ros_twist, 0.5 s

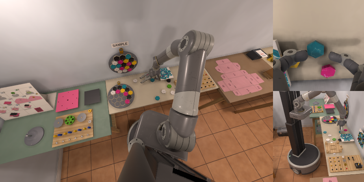R 581 191 26, -2 3 -100, -48 88 3, 46, tips 0 -36 158, 30 124 157, 0 34 160, -30 122 159. Base. Head 19 64. Camera -1 176 878, 41 14 -90, 32 -95 0

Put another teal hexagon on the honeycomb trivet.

twist: {linear: {x: 0.009, y: -0.010, z: -0.010}, angular: {x: 0.01, y: -0.01, z: 0.07}}
gripper: {position: 0.047}
thumb: {thumb_x: 0.000, thumb_y: 0.000, thumb_z: 0.000}
index: {index_x: 0.000, index_y: 0.000, index_z: 0.000}
middle: {middle_x: 0.000, middle_y: 0.000, middle_z: 0.000}
ring: {ring_x: 0.000, ring_y: 0.000, ring_z: 0.000}
cmd_vel: {linear: {x: 0.000, y: 0.000}, angular: {z: 0.000}}
head: {pan: 0.00, tilt: 0.00}
